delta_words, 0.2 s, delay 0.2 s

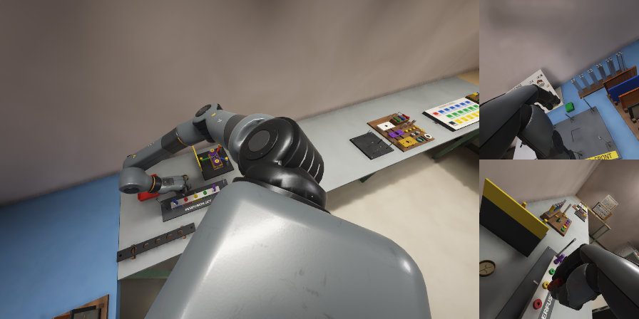R -259 672 322, 6 100 1, 92 -6 38, 4, tips 17 38 123, 25 61 125, 6 57 124, -14 43 56. L -421 451 -322, -1 100 -1, 82 1 57, 96, tips 17 13 122, 29 -106 123, 6 -107 125, -18 -107 121. Base. Head -65 54. Camera 799, 0 81 59, 100 0 0

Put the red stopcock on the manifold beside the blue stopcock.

R left 5 down 39 near 12 tipaway 0 close 4t503523490i499484493m500489495r500500500 L right 0 B500500500
